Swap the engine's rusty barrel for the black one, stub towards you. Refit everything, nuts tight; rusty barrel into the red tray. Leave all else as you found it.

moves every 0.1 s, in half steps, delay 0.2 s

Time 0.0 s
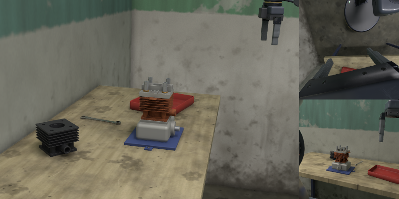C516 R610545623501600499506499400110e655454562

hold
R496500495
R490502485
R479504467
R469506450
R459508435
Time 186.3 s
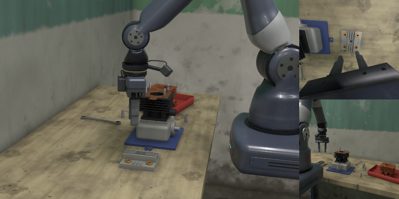C516 R492588510500600500511500401040e544464512

R499540497500534500500
R501530498500522500500
R502520501500510500500
R502510501
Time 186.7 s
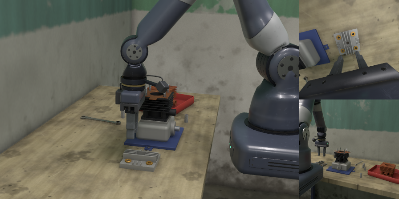C516 R491597509500600500484500401040e537468511

hold
hold
hold
hold
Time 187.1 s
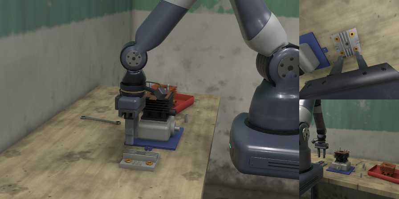C516 R491600509500600500480500402040e535470511

R510506500
R519514496
R529522496
R533528494
R525534495
R510536500
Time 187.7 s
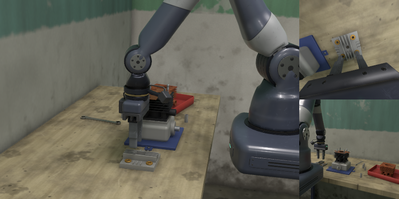C516 R494603508500600500480500402040e534470510

R502530501
R502522501
R502510501
hold
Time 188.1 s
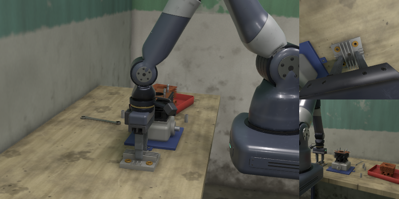C516 R497610507500600500480500402040e529474510

hold
R502498501500500500460
hold
hold
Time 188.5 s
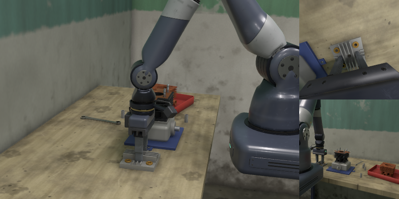C516 R498612507500600500480500402037e528475510

hold
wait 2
R500488500
R500474500
R502458501
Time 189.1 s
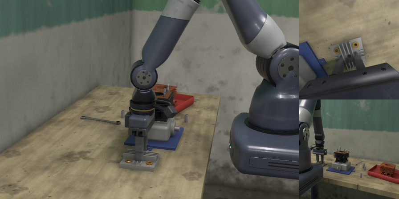C516 R498612508500600500480500402032e528475510

R503446502
R502434504
R501428506
R502426508
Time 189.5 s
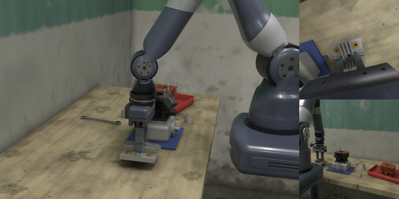C516 R498602508500600500480500402032e538468510

R504428512
R504426515
R505426521
R506430526
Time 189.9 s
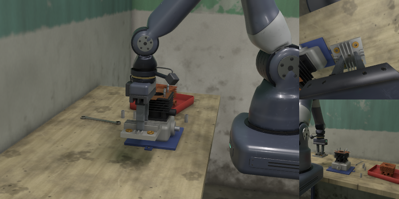C516 R498589509500600500480500402032e548462512

R507434532
R509438540
R511444547
R513454555
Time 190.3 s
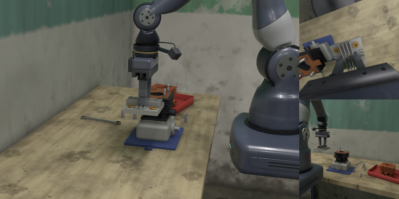C516 R499573514500600500480500402032e560457514

R514464561
R515474566
R514484571
R515492574502502501500
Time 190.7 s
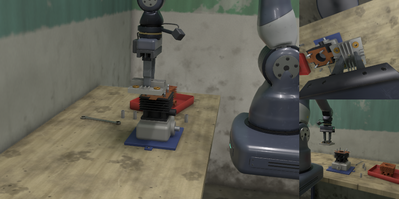C516 R501564526500600499480500402032e568455517

R516496572
R515498569
R513500565
R512502557
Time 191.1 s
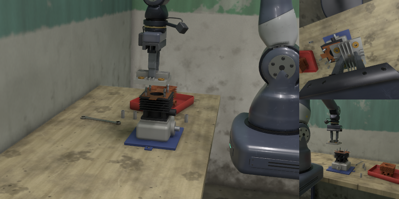C516 R505562541500600500479500402032e570455520

R511506547
R508512535
R505516521
R503514509
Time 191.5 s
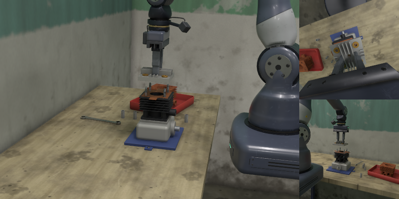C516 R507563554500600500479500402032e569455523

R501508503
R500502500
hold
hold
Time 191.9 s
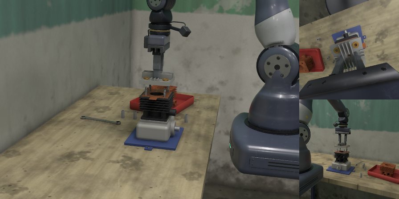C516 R508566557500600500479500402032e567456525

R503504499
R503510499500498500500
R501510498
R501508498
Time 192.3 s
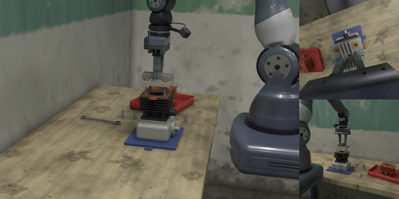C516 R508567556500600500479500402032e566456525

R502508501
R502506501
R500502500
hold
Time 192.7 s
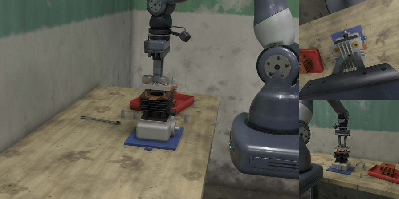C516 R508570556500600500480500402032e565457526

hold
hold
R501502498
R501506498
R500506500
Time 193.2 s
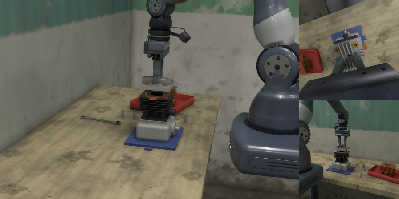C516 R508570556500600500480500402032e564457526

R500506500
R500506500
R502508501
R502508501
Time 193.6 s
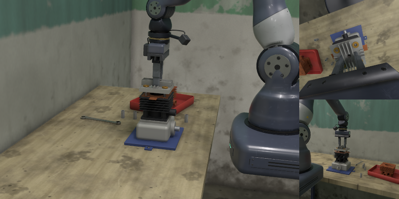C516 R508572556500600500480500402032e563457527

R502510501
R503510499
R503510499500500500510
R502504501500500500509
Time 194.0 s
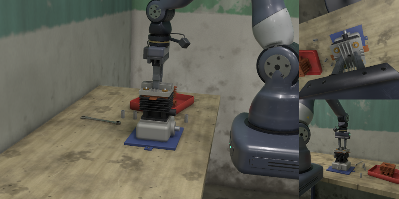C516 R508575556500600500480500402032e562458528

hold
hold
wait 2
R501484498
R503468502500498500485
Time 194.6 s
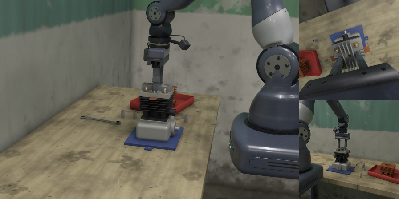C516 R508575556500600500480500402041e561458528

R511452515500486500500
R522446532500472500500
R539460556500466500500
R554484576501466498500
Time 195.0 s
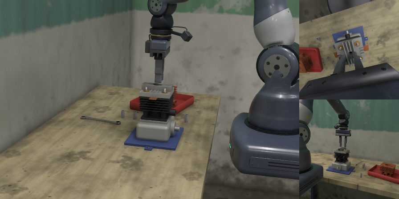C516 R509568559500600500487500401026e565457526

R558498584501466498500
R555504582500464500500
R551514574500462500500
R546526566503464499500
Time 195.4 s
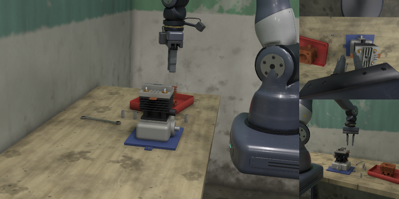C516 R520564574500600499513499401026e570456528

R541540557503464499500
R535552548501462498500
R528566541501462498500
R523578533503464499500
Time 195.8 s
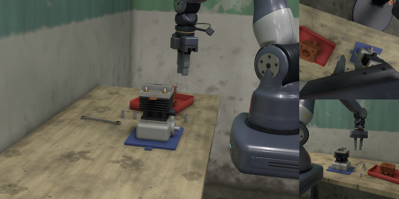C516 R530571588500600499541500409026e570457536

R517590524503464499500
R513596516500466500500
R506586509500472500500
R504574505502478501500
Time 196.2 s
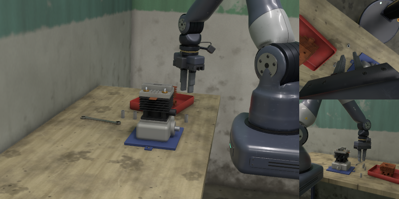C516 R534589595500600500564500423026e564463549

R502556501503488499500
R501540498501490498500
R501522498500458500500
R500508500500422500500
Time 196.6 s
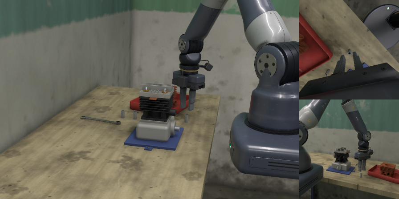C516 R535604596500600500574500433026e558472560

R500504500500406500500
R500504500500410500500
R501502498502442501500
R501498498
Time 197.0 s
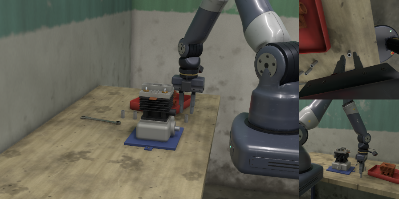C516 R535607596500600499599500484026e556474563

R500498500500498500500
hold
hold
hold
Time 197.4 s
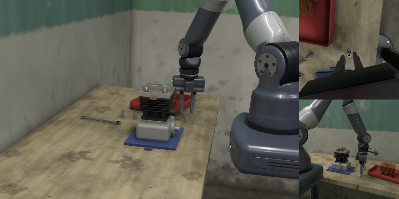C516 R535607596500600500600500501026e556474563

R501510498
R501520498
R501522498
R501518498
R500510500
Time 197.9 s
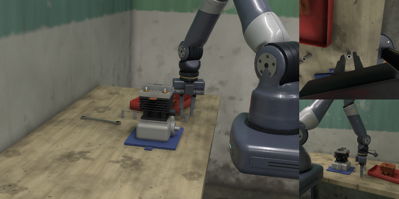C516 R535610596500600500600500500026e555475564

hold
hold
R501500498500500500474
hold
hold
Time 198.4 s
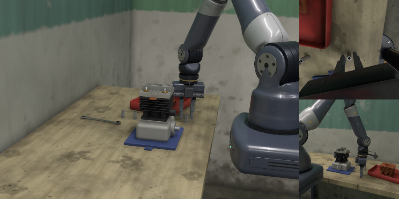C516 R535612596500600500600500500026e554477566

hold
hold
hold
R500478500
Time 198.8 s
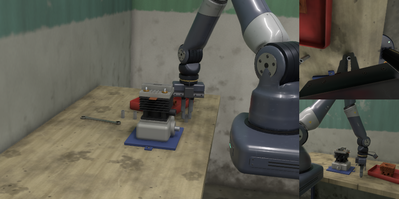C516 R535612596500600500600500500011e554477566

R500456500500498500500
R499430497500490500500
R499408494500482500500
R498396489500476500500
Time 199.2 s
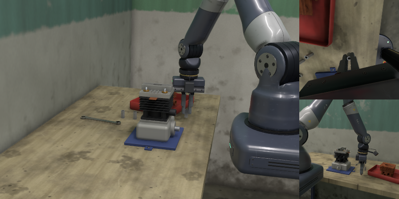C516 R535605596500600500600500502011e556474563

R495390482500472500500
R489392473500468500500
R483398464500464500500
R478410451498462499500
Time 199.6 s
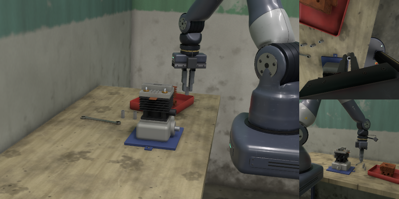C516 R534583593500600500598500521011e564463548

R472424439498462499500
R467444428500464500500
R462462418500464500500
R457480407500464500500
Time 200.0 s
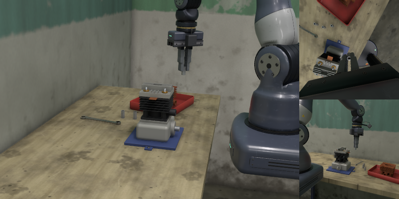C516 R529564581500600500588500548011e572456532

R456494402497468501500
R456502402497472501500
R459506408499474502500
R467518431499476502500
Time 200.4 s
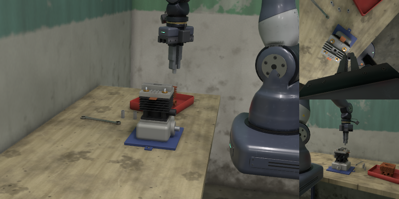C516 R520560561501600500573499569011e576454522

R479530456497480501500
R489530478497488501500
R496520495
R502510501
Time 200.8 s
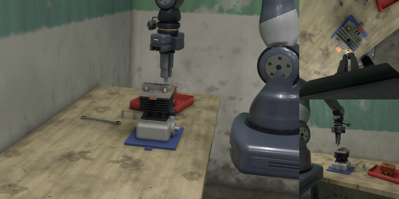C516 R513565548500600500560500580011e573454520

R502504501
hold
hold
R499504502
R499508502
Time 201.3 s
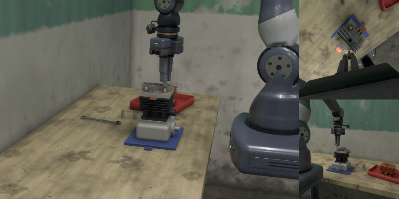C516 R513567548500600500560500580011e572454521

R499510502
R502510501
R502510501
R500510500
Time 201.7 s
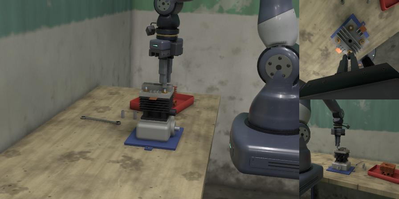C516 R513568548500600499560500580011e571455521

R500506500
hold
hold
R500498500500544500500
